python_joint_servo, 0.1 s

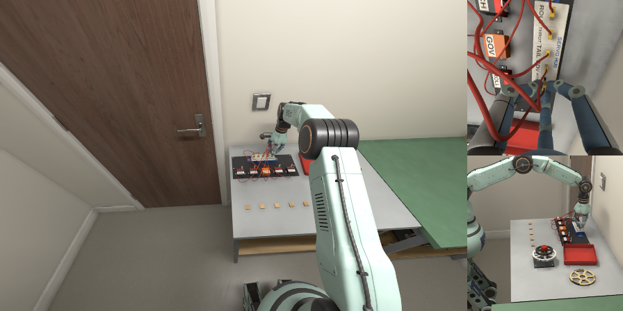R joints 6 53 56 5 65 16, 637 -53 62, -3 6 -100, 91 -41 -5, 3, tips 0 -11 146, 7 5 146, -7 5 146. Torso joints 287. Base. Camera 51 205 688, 67 -4 -74, -6 -100 0
arm.servo_j([0.104, 0.932, 0.985, 0.081, 1.138, 0.285])
arm.gripper.move(0.003)
arm.move_thumb(0.000, -0.011, 0.146)
arm.move_index(0.007, 0.005, 0.146)
arm.move_middle(-0.007, 0.005, 0.146)
torso.move(0.287)
base.move(0.000, 0.000, 0.000)

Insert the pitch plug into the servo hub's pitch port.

arm.servo_j([0.104, 0.936, 0.993, 0.082, 1.124, 0.284])
arm.gripper.move(0.000)
arm.move_thumb(0.000, -0.005, 0.143)
arm.move_index(0.001, 0.001, 0.142)
arm.move_middle(-0.001, 0.001, 0.142)
